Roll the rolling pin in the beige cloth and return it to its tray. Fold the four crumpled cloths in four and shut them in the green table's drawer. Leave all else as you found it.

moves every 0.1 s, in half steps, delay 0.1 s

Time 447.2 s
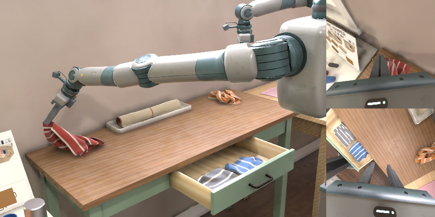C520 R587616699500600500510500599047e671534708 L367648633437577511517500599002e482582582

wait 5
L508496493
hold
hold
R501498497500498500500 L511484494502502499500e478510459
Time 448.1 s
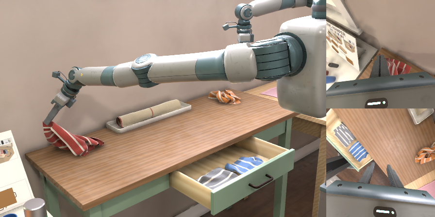C520 R587616699500600500510500599047e671533708 L367648634437577511517500599002e482582582

L519474494503504497500
R499498496 L524466490505504496500
R496496495500498500500 L532450489508508493500
R494496496500496500500 L544426492511512490500
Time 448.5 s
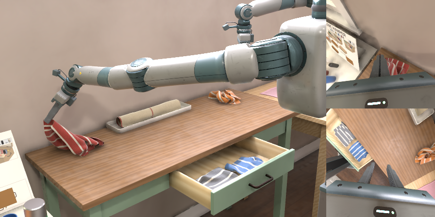C520 R587616699500600500510500600047e671533708 L368646634437577512518499598002e477584571

R492496496 L555404495512516486500
R492498496500494500500 L566390497514520485500
R491498497500494500500 L571388500516520484500
R491498497500494500500 L577390502518520484500e478464427
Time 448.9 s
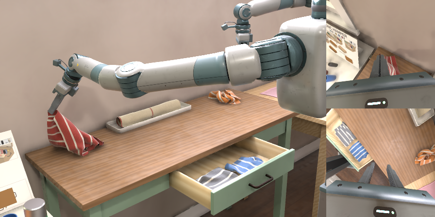C520 R586616699500600500508500600047e670533708 L375633633443580521525492597002e470582554

R490498495500494500500 L579394504517520482500
R490498495500494500500 L582398505517522482500
R490498495501494502500 L584402506515522482500
R491498497501494502500 L587406507514522485500
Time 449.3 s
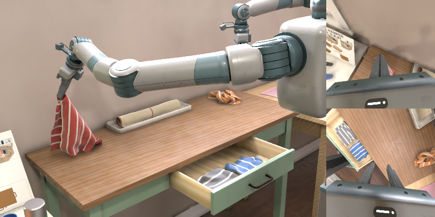C520 R584616698500600500504500600047e667533708 L387617633453581534534481592002e467576541

R491500497501494504500 L590410506508520487500
R489502497501492508500 L593412507502520493500
R489504497500490513500 L597414506495520497500
R487506498499490517500 L602416509490520501500
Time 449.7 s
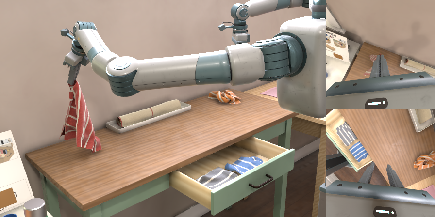C520 R582616697499600500500500600047e666534708 L400603634463582543542474587002e466573534

R486510496499490517500 L606418509488520502500
R486514496499490517500 L611420510486520502500e499458517
R486518496499488517500 L614426513487520504500
R486518496499488517500 L614432515487520504500
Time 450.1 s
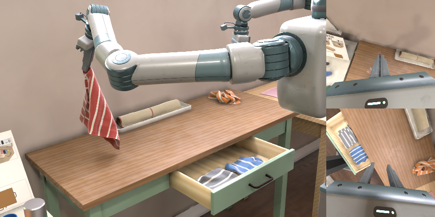C520 R579617697490600499495500600047e669537709 L417590636467584542552479583002e466568534

R485518494499488517500 L618440518487520504500
R485518494499490517500 L616448521486518502500
R485518494497490518500 L615458523486518502500
R486516496497490518500 L612468526488516502500
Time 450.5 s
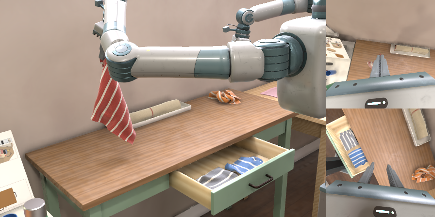C520 R576621696481598498488500599047e673541709 L435581639469586539561487578002e466562538

R486514496497490518500 L612478528490516503500
R485514494496490520500 L610484533492514502500e509482554
R485512492496490520500 L611488537494512502500e511484560
R485512492494488521500 L610490540494510500500e514478561
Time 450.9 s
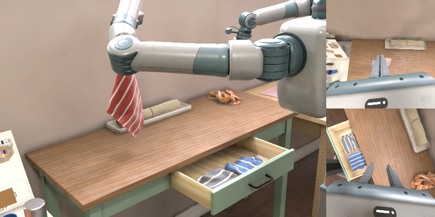C520 R574623696472596495483500598047e676545710 L452577644470588537567492573002e467559545

R485512494494490521500 L612490545494510500500e517466564
R485512494494490521500 L612492547494510500500e520462567
R485510494497490522500 L612490552494510502500e524452568
R485512492497490522500 L612492554494510502500e529446570
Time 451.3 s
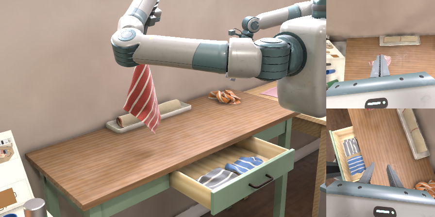C520 R571626695462592490477501597047e681550710 L470575651472589535571495570002e469554554

R485512492496490520500 L614494557496510501500e534454577
R485510492494490521500 L615494561496510501500
R485508494496490520500 L606496560496510501500e541472586
R487506494497492518500 L588498551496508501500e538466572
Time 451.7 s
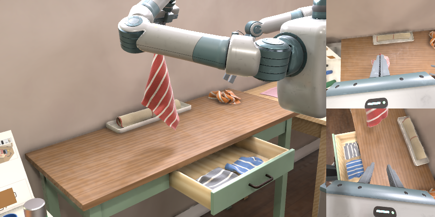C520 R569628694452587485471500596047e685555710 L488574661472590534575498566002e474546566

R492504494498494513500 L564498536e530464547
hold
L516498503499502498500
hold
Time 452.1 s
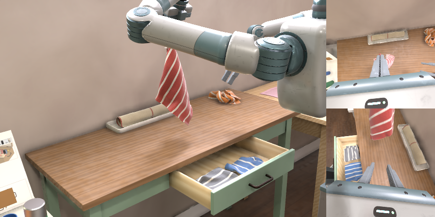C520 R567629694446582481467500594047e687559710 L500574668473590533577500564002e479541575

hold
hold
hold
L501498497
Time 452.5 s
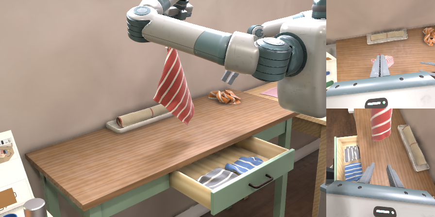C520 R567629694446582481467500594047e687559710 L500574668474591533577499563002e479540575

hold
R498498494 L498500494
hold
hold
